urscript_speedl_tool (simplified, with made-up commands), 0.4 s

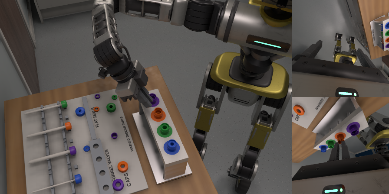R 3 719 548, 49 86 -10, 20 0 98, 9. L 414 528 418, 0 100 0, -93 0 37, 110. Base. Camera 910, 0 79 62, 100 0 0

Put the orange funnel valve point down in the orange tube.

right: speedl(in_tool([-0.030, 0.000, 0.027, 0.00, 0.00, 0.00]), a=5)
right: rq_move(237)
left: speedl(in_tool([0.000, 0.000, 0.000, 0.00, 0.00, 0.00]), a=5)
left: rq_move(0)
set_base([0.000, 0.000, 0.000])
